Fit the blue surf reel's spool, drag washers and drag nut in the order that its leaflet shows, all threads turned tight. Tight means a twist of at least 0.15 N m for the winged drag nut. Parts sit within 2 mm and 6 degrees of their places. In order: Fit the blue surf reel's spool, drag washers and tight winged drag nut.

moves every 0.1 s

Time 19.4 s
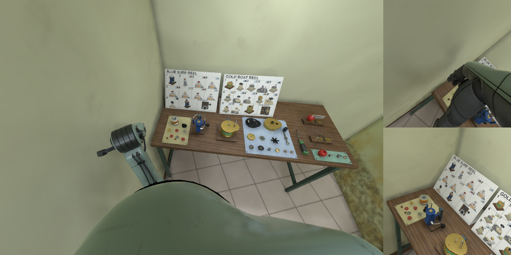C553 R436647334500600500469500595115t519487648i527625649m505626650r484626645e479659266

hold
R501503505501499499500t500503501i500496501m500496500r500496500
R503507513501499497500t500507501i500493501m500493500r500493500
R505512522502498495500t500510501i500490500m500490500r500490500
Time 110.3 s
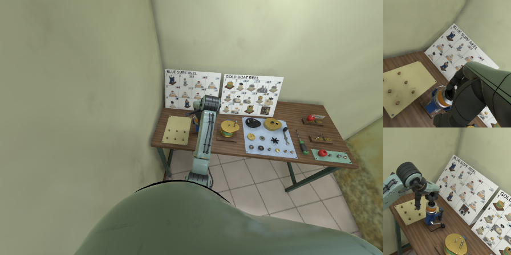C553 R508666391500600500481501598045t520511649i520598650m508552589r487549580e505651289

R514500511i500505500
R518501504i499505499
R519501498
R518501494i497504499
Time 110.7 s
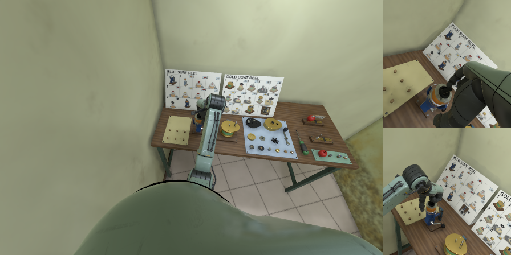C553 R514666393500600500479500598049t520511649i523606650m508552589r487549580e508650291

R516501491i497500500
R513500489i497496500
R510500489i496491501
R509501491i494485501
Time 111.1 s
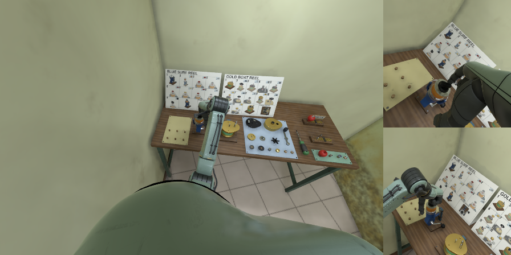C554 R517666389500600500479500598055t520511649i523617649m508552589r487549580e509651289

R508501493i494480501
Ri494476501
R507500495i496473501
R506500495i496470500
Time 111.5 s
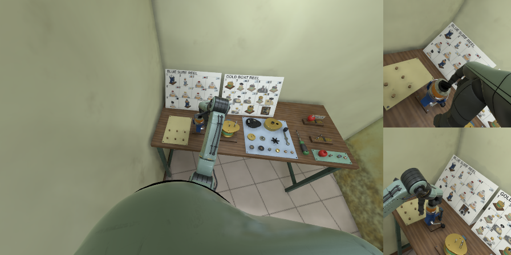C554 R517666389500600500478500598054t519511649i521616649m508552589r487549580e509651288

Ri497468500
Ri497466499
Ri499465499
Ri500464498
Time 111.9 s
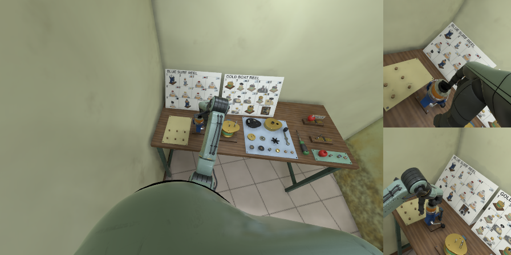C554 R517666389500600500478500598052t519511649i518612649m508552589r487549580e509651288

Ri501463498
Ri501462497
Ri502461497
Ri503461496
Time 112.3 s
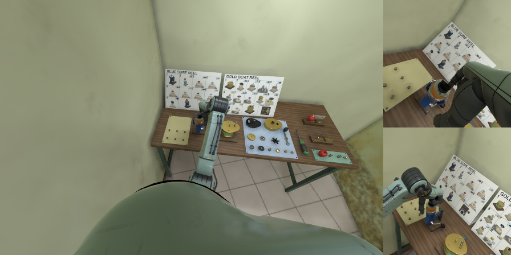C554 R517666389500600501479499598050t520511649i518608649m508552589r487549580e509651288

R506500493i504460496
R501499500i504460495
R497498506i504461495
R495497507
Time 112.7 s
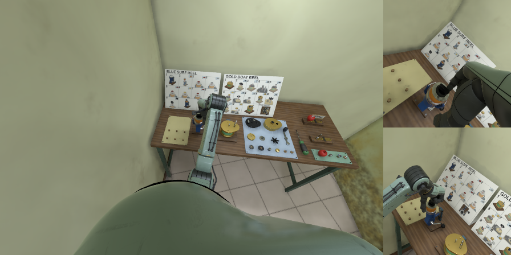C554 R514666394500600500480500598043t520511649i519593650m508552589r487549580e508650291

R494495505501501500500
R495489499504501501500i503478495
R496482494508502501500i502485496
R498478491511502501500i500497499
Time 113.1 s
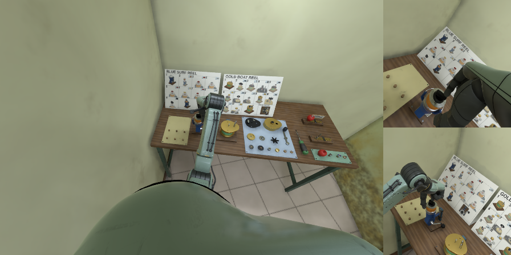C553 R513660395499600508482492598032t520511649i522572646m508552589r487549580e507650291

R499475492513503502500i498519504
R500474491514504502500i498526504
R500473488516504502500i499522502
R499472483517504502500i500512500
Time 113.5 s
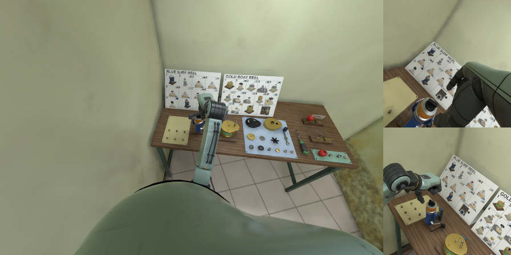C554 R513650392498596528488472595044t520511649i520597650m508552589r487549580e505655281

R498473480516504502500i500505500
R498475480515503502500
R499478483514503502500
R499481486513503502500
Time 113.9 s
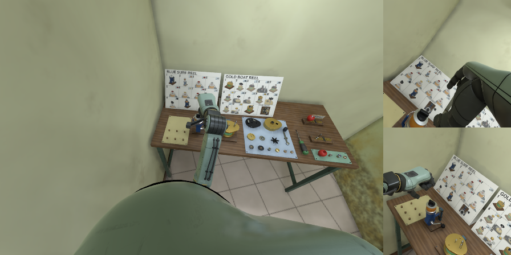C553 R512637384497585552494448585047t520511649i520602650m508552589r487549580e503660268

R499486489509502501500
R499493494505501501500
hold
R500501501500500500500
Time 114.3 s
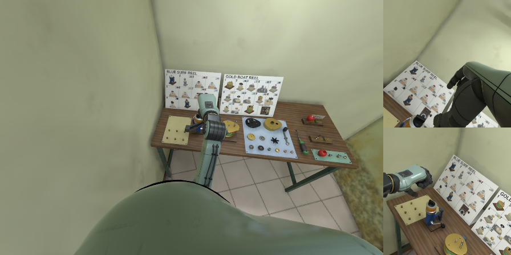C553 R512633382497582558496442581047t520511649i520602650m508552589r487549580e501661263

hold
hold
hold
hold
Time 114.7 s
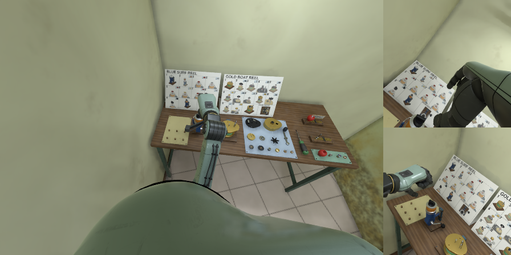C553 R512634382497582558496442582047t520511649i520602650m508552589r487549580e501661263

hold
hold
hold
hold
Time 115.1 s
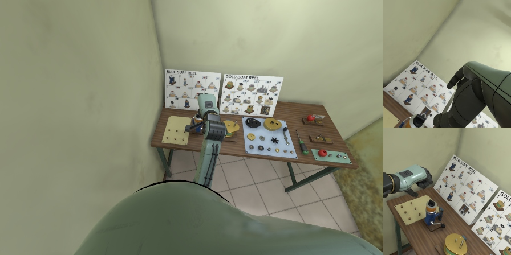C553 R512634382497582558496442582047t520511649i520602650m508552589r487549580e501661263

hold
hold
hold
hold
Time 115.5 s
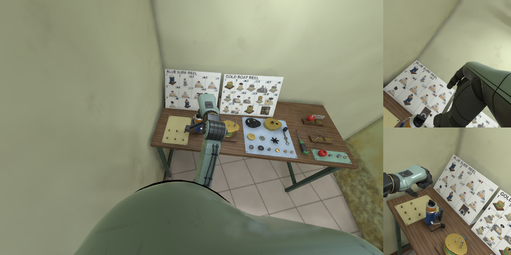C553 R512634382497582558496442582047t520511649i520602650m508552589r487549580e501661263

done
